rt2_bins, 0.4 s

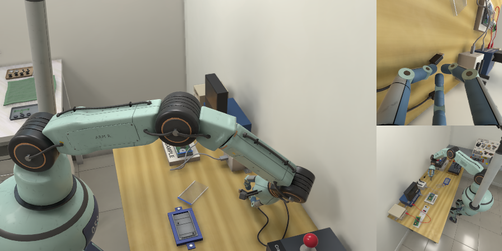R 549 95 48, -33 63 -71, 24 78 58, 9, tips 0 -13 146, 11 6 146, -11 6 146. Base. Camera 386 -784 920, -3 82 -58, 100 2 -3

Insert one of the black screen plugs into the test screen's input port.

0 113 135 117 148 110 129 244 128 128 128 128 129 128 128 128 128 128 128 128
